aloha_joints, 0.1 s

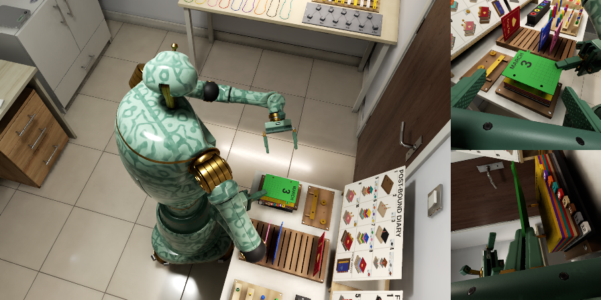R joints 8 51 -90 111 61 114 -10, 281 -257 94, 99 -12 -5, -6 -5 -100, 3. L joints 55 -3 -56 58 -106 85 -114, 433 -167 200, -38 -81 -45, -85 49 -18, 110. Torso joints 373. Base. Camera -187 -711 1521, 27 44 -86, 84 -55 -2
[0.960, -0.057, -0.972, 1.006, -1.854, 1.488, -1.987, 1.00, 0.141, 0.891, -1.562, 1.934, 1.067, 1.981, -0.177, 0.02, 0.373, 0.000, 0.000, 0.000]

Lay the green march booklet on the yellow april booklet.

[0.960, -0.057, -0.972, 1.007, -1.854, 1.487, -1.987, 1.00, 0.140, 0.880, -1.564, 1.911, 1.065, 1.982, -0.166, 0.00, 0.373, 0.000, 0.000, 0.000]
